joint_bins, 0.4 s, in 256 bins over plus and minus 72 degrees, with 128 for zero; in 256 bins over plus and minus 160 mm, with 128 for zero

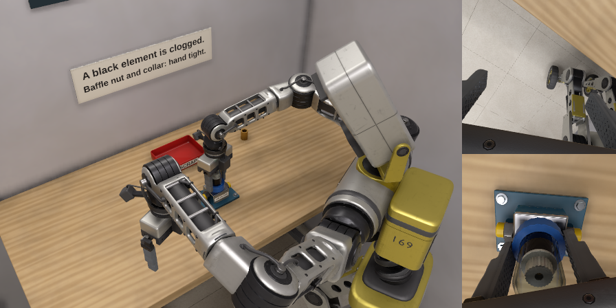R joints 98 6 -103 71 -78 81 -113, 492 13 68, 0 0 -100, -7 -100 0, 53. L joints -5 118 21 104 121 -96 22, 354 391 255, 0 0 -100, 0 -100 0, 110. Torso joints 367. Base. Camera -87 854 1047, 40 -65 -65, -85 -53 1

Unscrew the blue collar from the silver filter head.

127 128 131 128 126 130 58 100 128 128 128 128 128 128 128 255 128 128 128 128
